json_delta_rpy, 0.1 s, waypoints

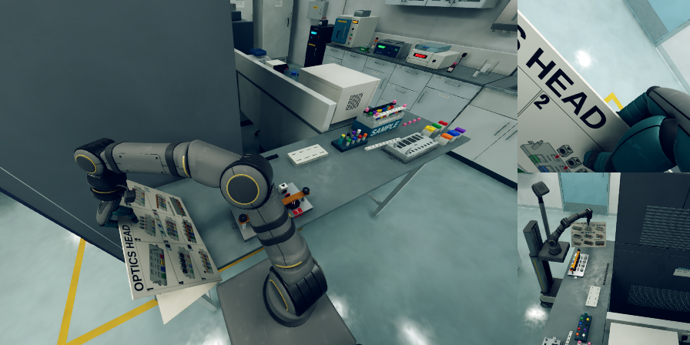R 383 333 231, 4 -30 -95, -16 94 -30, 0, tips 13 33 103, 18 42 105, 2 43 104. Base. Camera 12 123 677, 62 -32 -72, -45 -89 0

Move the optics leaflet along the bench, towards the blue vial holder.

{"arm": {"position": {"x": 4.2, "y": -13.6, "z": 10.7}, "rotation": {"roll": 0.2, "pitch": -0.5, "yaw": -0.2}, "thumb": {"thumb_x": 3.6, "thumb_y": 26.2, "thumb_z": -14.2}, "index": {"index_x": -2.9, "index_y": -21.2, "index_z": -12.1}, "middle": {"middle_x": 1.6, "middle_y": -8.0, "middle_z": -4.1}}, "base": {"forward": 0.0, "left": 0.5, "turn_left": 0.0}}
